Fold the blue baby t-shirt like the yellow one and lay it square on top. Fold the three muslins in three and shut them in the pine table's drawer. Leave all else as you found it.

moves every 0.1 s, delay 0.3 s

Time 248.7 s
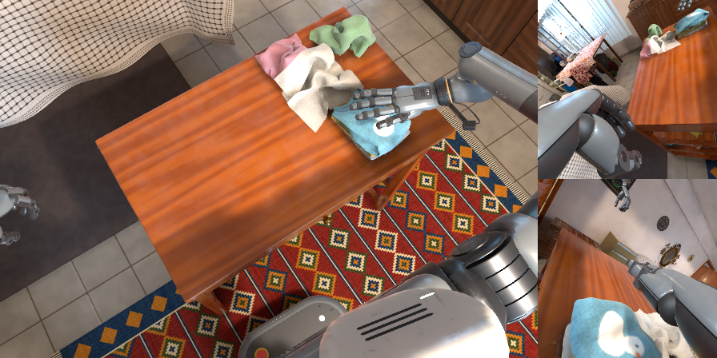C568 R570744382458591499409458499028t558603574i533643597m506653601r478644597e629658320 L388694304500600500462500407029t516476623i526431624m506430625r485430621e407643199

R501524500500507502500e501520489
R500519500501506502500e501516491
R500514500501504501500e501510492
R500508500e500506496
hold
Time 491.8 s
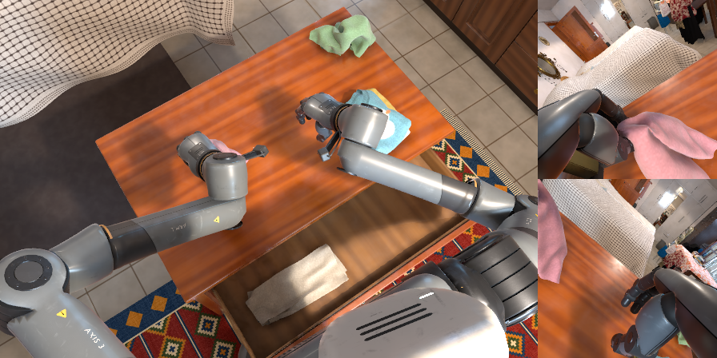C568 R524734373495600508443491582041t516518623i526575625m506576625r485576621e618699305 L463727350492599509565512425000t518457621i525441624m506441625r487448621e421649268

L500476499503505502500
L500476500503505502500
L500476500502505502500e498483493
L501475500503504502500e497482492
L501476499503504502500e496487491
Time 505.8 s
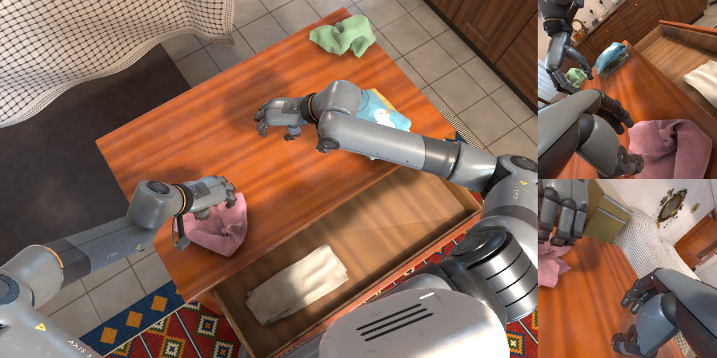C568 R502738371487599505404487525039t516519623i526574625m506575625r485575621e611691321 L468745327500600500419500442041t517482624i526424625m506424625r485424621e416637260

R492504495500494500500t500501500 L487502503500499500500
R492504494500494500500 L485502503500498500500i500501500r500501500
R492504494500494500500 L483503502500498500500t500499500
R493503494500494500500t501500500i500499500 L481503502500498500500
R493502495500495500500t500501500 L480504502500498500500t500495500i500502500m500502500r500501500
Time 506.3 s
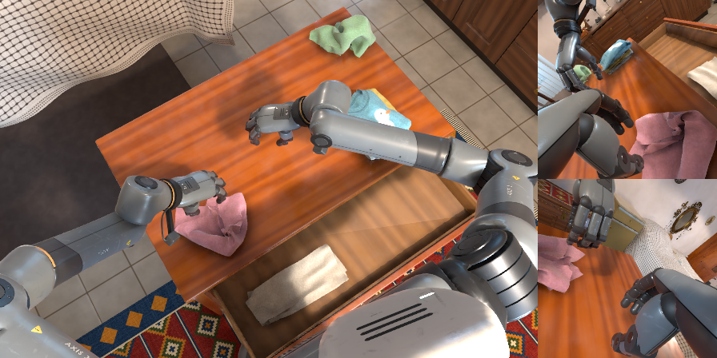C568 R497740368487599502402487513038t517519623i526574625m506574624r485574621e607691324 L463744329500600500420500440041t517482624i526424625m506425625r485424621e415636259

R494503495500496500500 L480504502500498500500t500499500i500501500m500501500r500501500
R495503496500496500500 L482504502500498501500t500496500i500503500m500502500r500501500
R496502497500497500500 L485504502t500501500i500501500m500501500r500501500
R497501498500498500500 L490504501500499500500
R498501498 L493503501t500501500
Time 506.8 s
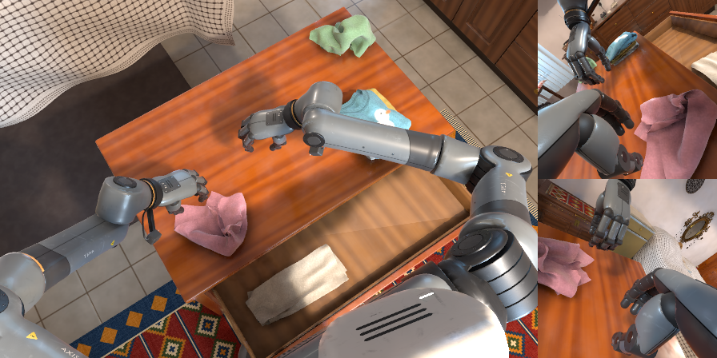C568 R494741365487599501401487503037t517520623i526573625m506574624r485574621e604691326 L452745330500600500423500437036t517479624i526426625m506426625r485426621e414637256

R499501499 L496502500
hold
L500501500
hold
hold
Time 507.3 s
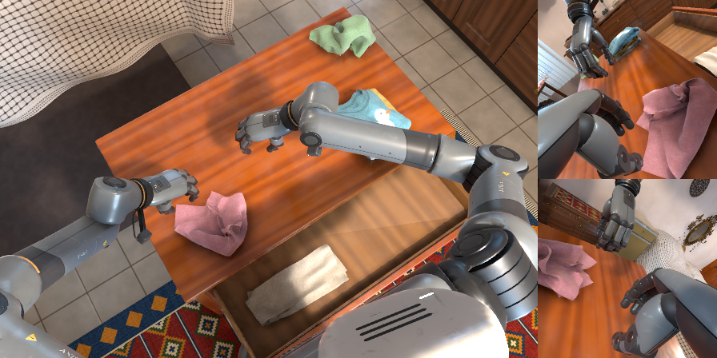C568 R492741364487599501401487500037t517520623i526573625m506574624r485574621e603691327 L448746331500600500423500436036t517479624i526427625m506427625r485426621e413638256

L500504500500499500500
L499508499i500499500
L498514499500498499500
L497518500501498499500
L497523499501498499500
L497525499
L499524500500499500500
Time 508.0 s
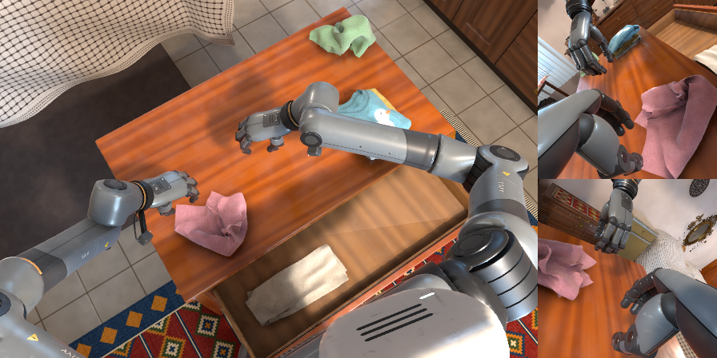C568 R493741364487599501401487500037t517520623i526573625m506574624r485574621e603691327 L447749331500600500425500434036t517479624i526427625m506427625r485427621e413641255

L500520500
L500515500501499500500
L500510499
L499505499
L500502500
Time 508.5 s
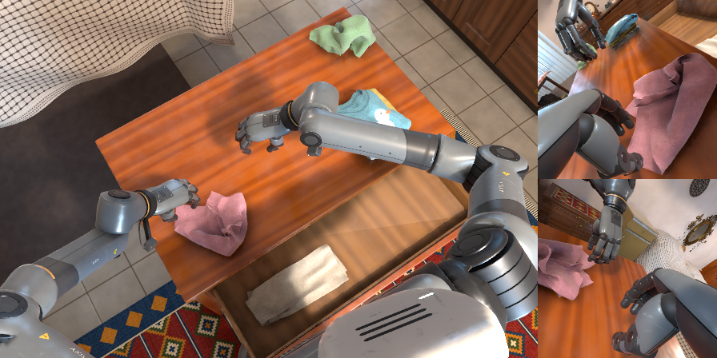C568 R492741364487599501401487500037t517520623i526573625m506574624r485574621e603691327 L446761330501600501426501433036t517479624i526427625m506427625r485427621e413651256

hold
hold
hold
L500502500
L500503500
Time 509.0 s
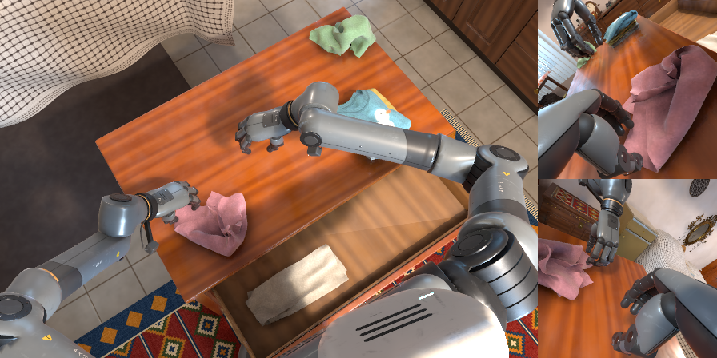C568 R492741364487599501401487500037t517520623i526573625m506574624r485574621e603691327 L446763330501600501427502432036t517479624i526427625m506427625r485427621e413654255

L500504500
L500504500
L500504500
L500504500
L500504500
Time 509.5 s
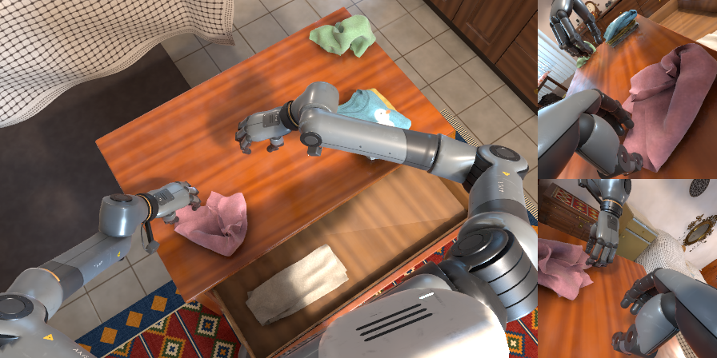C568 R492741364487599501401487500037t517520623i526573625m506574624r485574621e603691327 L446764330501600501427502432036t517479624i526427625m506427625r485427621e413655255

L500504500t500499500r500502500
L500504500t501495499i500503499m500501499
L500505499t501486497i499507499m500504499r501506500
Lt502474493i499514497m500507498
Lt503468489i499516496m500509498
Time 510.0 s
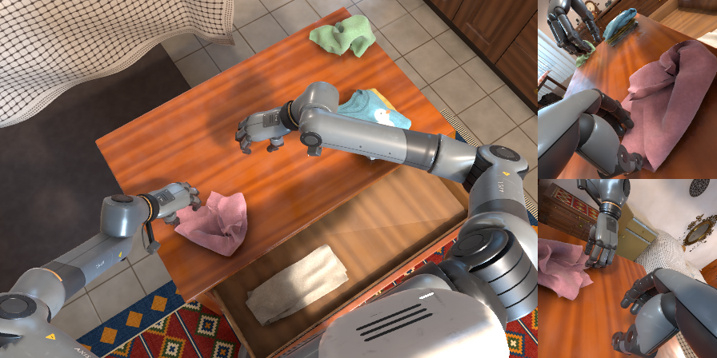C568 R493741364487599501401487500037t517520623i526573625m506574624r485574621e603691327 L446766331501600501427502432036t517480624i526427625m506427625r485428621e413656256

Lt502479492i499513496m500508498r500504500
Lt500496499i500505499m500505500r500505500
L500502500t499507504i500500501m500502501r500505500
L500503500t500509505i500499501m500500501r500504500
Lt500509505i500498502m500499502r500504500
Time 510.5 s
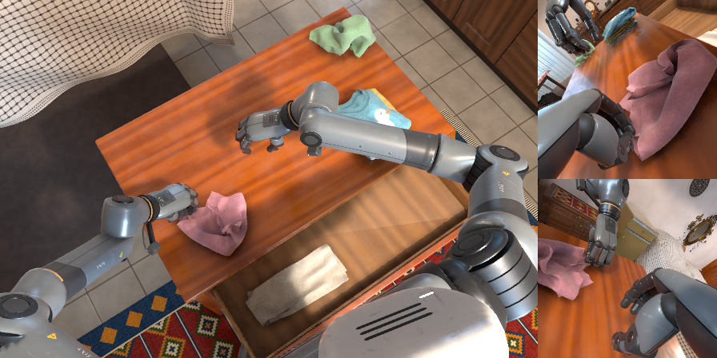C568 R493741364487599501401487500037t517520623i526573625m506574624r485574621e603691327 L447767330502600501427502432000t518451615i525442621m506437622r486434621e413657256

Lt500507504i500497502
Lt499506502r500503500
L499505499m500499501
Lt499507502i500496501m500498501r500499500
L499505499t499510502i501493501m500496501r499494500
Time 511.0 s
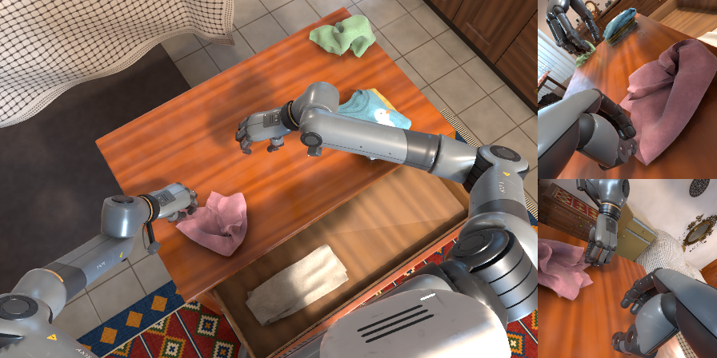C568 R493741364487599501401487500037t517520623i526573625m506574624r485574621e603691327 L447766331502600502427502432003t518460621i525442623m506439623r486441621e413657256

L499504499t499512502i501492501m500494501r499491500
Lt499512502i501493501
Lt500511502i500495501m500496501
Li500499501m500499500r500501500
hold
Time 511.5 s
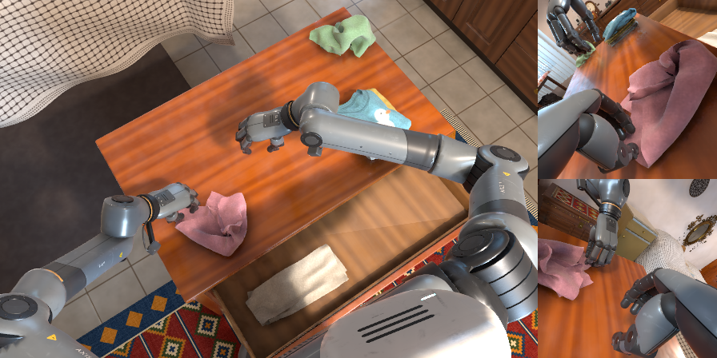C568 R493741364487599501401487500037t517520623i526573625m506574624r485574621e603691327 L447766331502600502427502432015t517467622i525435624m506435624r486435621e413657256

L499505499t500500501i500501500m500501500r500505500
L499504499t500494499i500503499m500502499
Lt501488497i500506498m500504499
Lt500491497r500502500
Lt501493498i500504499
L500503500t501489496i499507498m500504499
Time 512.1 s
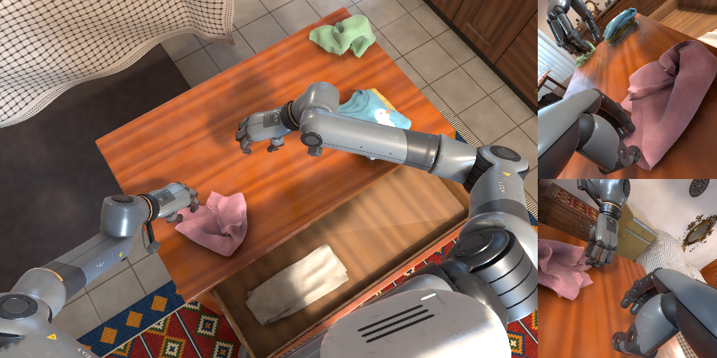C568 R493741364487599501401487500037t517520623i526573625m506574624r485574621e603691327 L446766331501600501427502432018t517469623i525434625m506434624r486437621e413656256

L500504499t501489496m500504499r500501500
Lt500493498r500501500
Lt500500501i500501500r500502500
Lt500504503i500499501m500500501r500502500
L500504500t500506503i500498501m500499501r500502500
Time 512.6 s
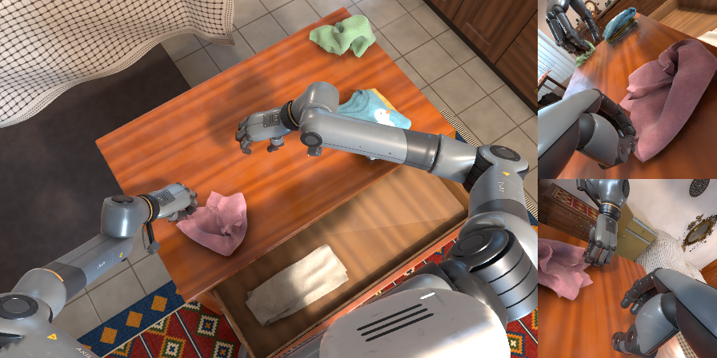C568 R493741364487599501401487500037t517520623i526573625m506574624r485574621e603691327 L447766330502600502427502432000t518453618i524443622m506440623r486439621e413657255

Lt500507502i500498501m500499501r500502500
Lt500506502m500499501r500502500
Lt500506502r500500499
Lt499508503i500496502m500500502r500498500
L499504499t499504501i500497501m500499501r500499500
Lt500492497i500503499m500502499r500501500
Lt502482493i499510497m500505498r500502500
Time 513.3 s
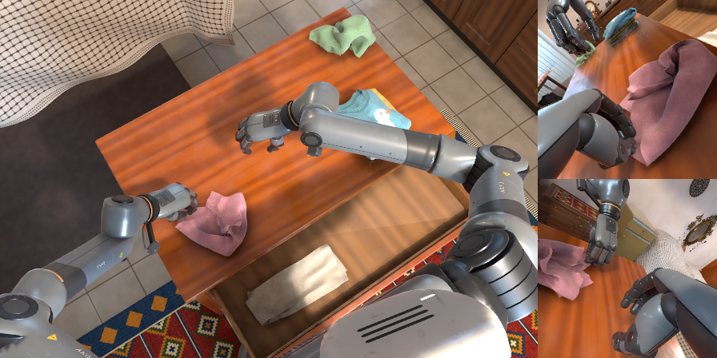C568 R493741364487599501401487500037t517520623i526573625m506574624r485574621e603691327 L447766331502600502427502432001t518458621i525442623m506441623r487443621e413657256

Lt503480491i499511496m500506498
Lt503482491i499512496m500505498
Lt503482491i499513495m500505498r500501500
Lr500501500
L500501500500500500500t500511505i500497502m500498502r500502500
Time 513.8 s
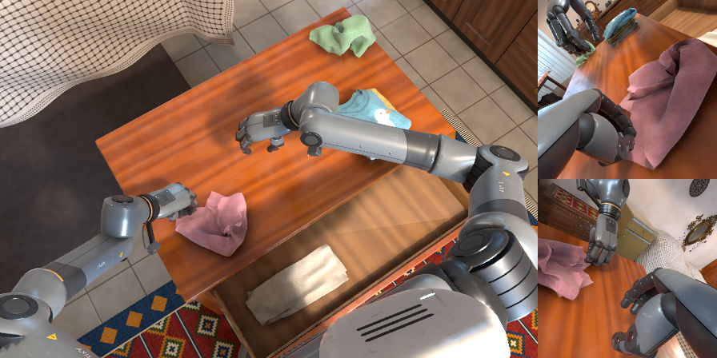C568 R493741364487599501401487500037t517520623i526573625m506574624r485574621e603691327 L447766331502600502427502432000t517452619i524443623m506444622r487443621e413657256

Lt500508505i500500502m500501502r500505500
Lt500505504i500501501m500502502
Lt500499502i500503501m500504501r500505500
Lt500497500i500504500m500505500r500505500
Lt500497500i499506500m500506500
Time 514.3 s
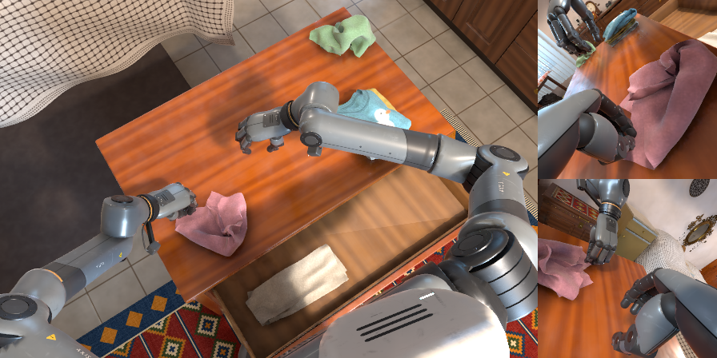C568 R492741364487599501401487500037t517520623i526573625m506574624r485574621e603691327 L447766331502600502427503432000t517457622i524444624m506444624r487446621e413657255

L499503500i499507499m500506499
L499500500t501494498m500502499
L499497500i500504498r500499500
L500492500t501498498i500497500m500497499r500496500
L502488500500501500500t500501499i500499499r500495500
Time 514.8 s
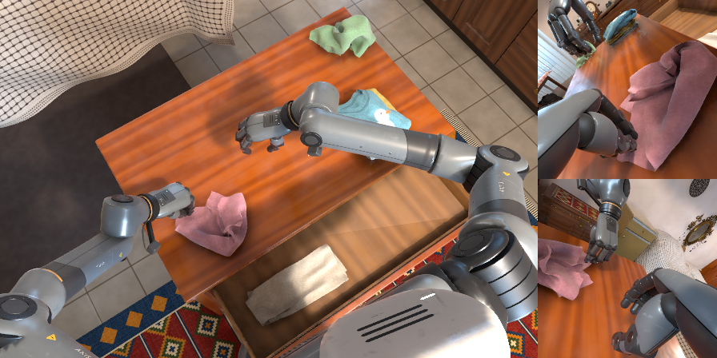C568 R493741364487599501401487500037t517520623i526573625m506574624r485574621e603691327 L447766331502600502427503432000t516457624i524447626m506450625r487452621e413656255

L503486500t500508499i501493499m500493499r499494499
L505486501499501500500t500502499i500497499m500497500r500496500
L506488501499501501500t501506500i501490500m500493501r499492500
L510491500499502501500t500503500i500496500m500497501r500495501
L515492500t500508500i501492500m500492500r499491500
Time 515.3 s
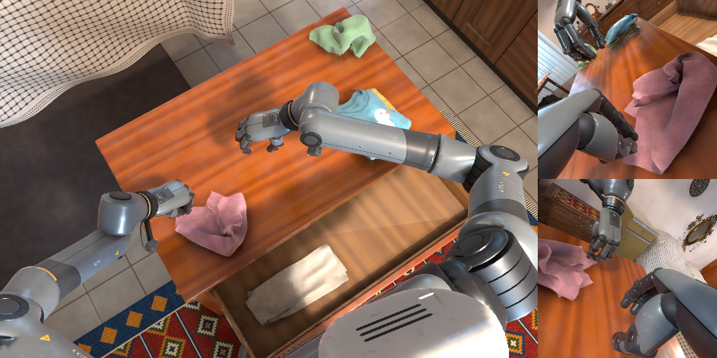C568 R492741364487599501401487500037t517520623i526573625m506574624r485574621e603691327 L447760331502600502426502433000t516461624i524447626m506447624r487448621e412652255

L518493501499502501500t500504500i500497500m500496500r500496500
L520495501t500506500i501494500m500493500r499493500
L521498501500501500500
L520502500m500497500
L516507499r500499500
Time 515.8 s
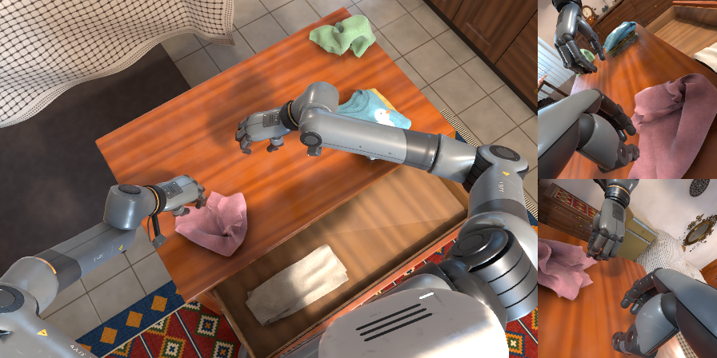C568 R492741364487599501401487500037t517520623i526573625m506574624r485574621e603691327 L454755331500600500424500435015t517469623i525437625m506438624r486438621e414645258

L511512499
L506514499
L502513500
L501511500
L500509500
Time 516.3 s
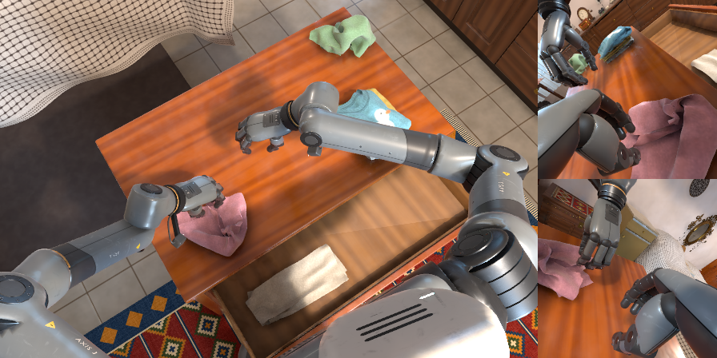C568 R493741364487599501401487500037t517520623i526573625m506574624r485574621e603691327 L463756331500600500423500436022t516472623i525434625m506434625r486433621e416647261

L500506500
hold
hold
hold
Lt500499500i500501500m500501500r500503500
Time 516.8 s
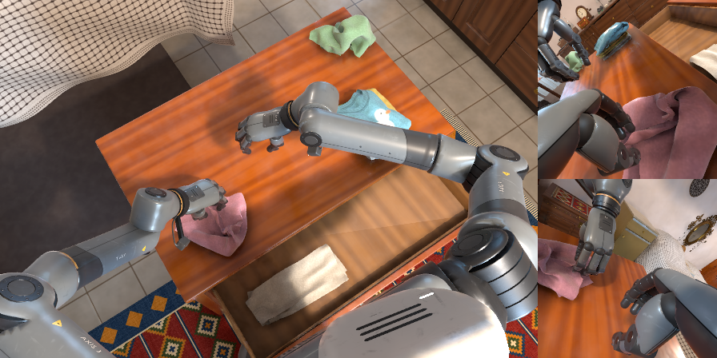C568 R492741364487599501401487500037t517520623i526573625m506574624r485574621e603691327 L464761331500600500423500436022t516472623i525434625m506434625r486433621e416652261

Lt501490498i500506499m500503499
Lt501498500i500501500m500501500
Lt501489497i500506498m500504499
Lt500503501i500500501m500501500r500502500
Lt500501500i500500501r500503500
Lt501491497i500506498m500503499r500505500
Lt500501501i500501500m500500501r500502500
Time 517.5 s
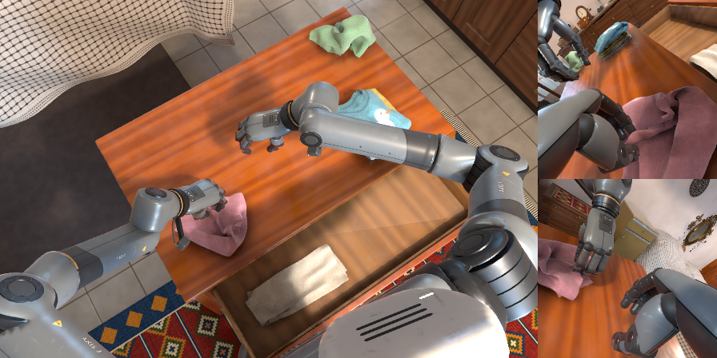C568 R493741364487599501401487500037t517520623i526573625m506574624r485574621e603691327 L464761331500600500423500436013t517466622i525437624m506436624r486436621e416652261

Lt501492498i499506498m500502499r500504500
Lt502484493i499511496m500505498
Lt503474487i499517493m500509496r500504500
Lt502479490i499513495
hold
